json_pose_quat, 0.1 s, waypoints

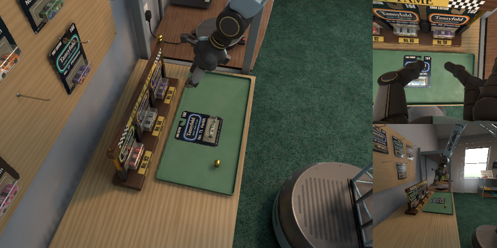R 782 -135 987, 43 -8 -90, -10 -99 5, 43, tips 0 -35 176, 30 125 157, 0 32 178, -30 124 158. Base. Camera 681 560 1700, 10 -56 -82, -99 -15 -2
{"arm": {"position": [0.782, -0.135, 0.987], "rotation": [0.033, 0.973, -0.043, 0.223], "gripper": 0.043, "thumb": [0.000, -0.035, 0.176], "index": [0.030, 0.125, 0.157], "middle": [0.000, 0.032, 0.178], "ring": [-0.030, 0.124, 0.158]}, "base": [0.000, 0.000, 0.000]}

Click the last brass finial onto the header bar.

{"arm": {"position": [0.763, -0.107, 0.975], "rotation": [0.032, 0.973, -0.031, 0.225], "index": [0.030, 0.124, 0.156], "middle": [0.000, 0.032, 0.179], "ring": [-0.030, 0.125, 0.157]}}
